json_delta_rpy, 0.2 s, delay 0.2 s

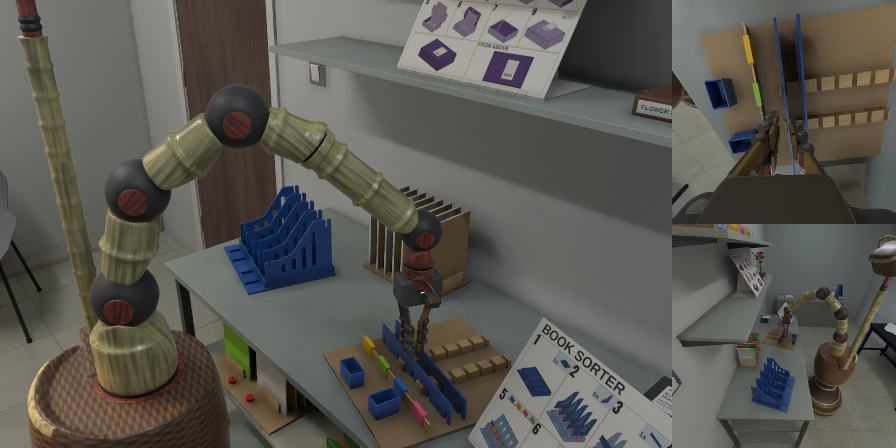R 583 -196 113, 0 1 -100, 99 -16 0, 15. Base. Camera -27 -1064 917, 40 81 -44, 90 -44 -1

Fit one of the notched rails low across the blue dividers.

{"arm": {"position": {"x": 0.2, "y": -2.3, "z": -5.7}}}
